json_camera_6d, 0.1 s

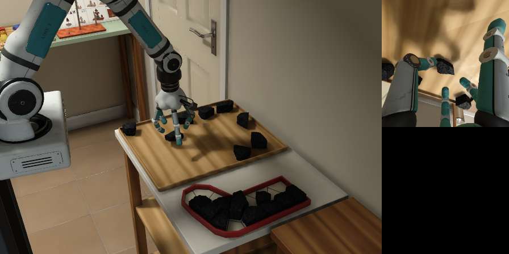R -60 -7 1506, 4 80 60, -99 -3 11, 67, tips 0 -41 147, 108 -35 133, 24 34 147, -24 34 147, -112 -37 130. Base. Camera 849, -3 -85 -52
{"arm": {"position": [-0.060, -0.007, 1.506], "rotation": [-0.102, 0.599, -0.795, -0.994, -0.027, 0.107], "gripper": 0.067, "thumb": [0.000, -0.041, 0.147], "index": [0.108, -0.035, 0.133], "middle": [0.024, 0.034, 0.147], "ring": [-0.024, 0.034, 0.147], "little": [-0.112, -0.037, 0.130]}, "base": [0.000, 0.000, 0.000]}

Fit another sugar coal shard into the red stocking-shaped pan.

{"arm": {"position": [-0.059, -0.004, 1.507], "rotation": [-0.098, 0.598, -0.795, -0.994, -0.025, 0.103], "gripper": 0.066, "thumb": [0.000, -0.040, 0.147], "index": [0.113, -0.036, 0.128], "middle": [0.023, 0.033, 0.147], "ring": [-0.023, 0.032, 0.147], "little": [-0.113, -0.037, 0.129]}, "base": [0.000, 0.000, 0.000]}
